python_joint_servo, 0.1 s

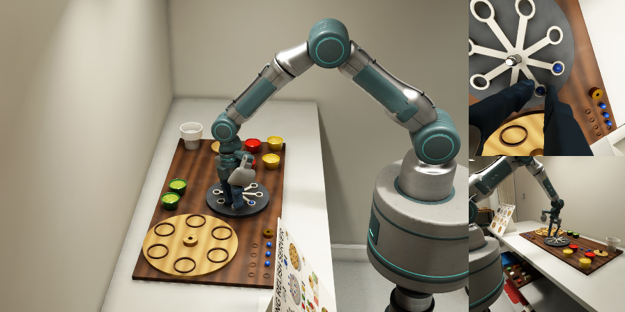R joints -1 44 96 11 49 -50, 579 49 916, -14 14 -98, -67 71 20, 24. Torso joints 230. Base. Camera 414 1546 2026, 10 -84 -53, -99 -11 0
arm.servo_j([-0.025, 0.762, 1.678, 0.190, 0.848, -0.866])
arm.gripper.move(0.024)
torso.move(0.230)
base.move(0.000, 0.000, 0.000)

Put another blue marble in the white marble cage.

arm.servo_j([-0.027, 0.756, 1.677, 0.192, 0.860, -0.873])
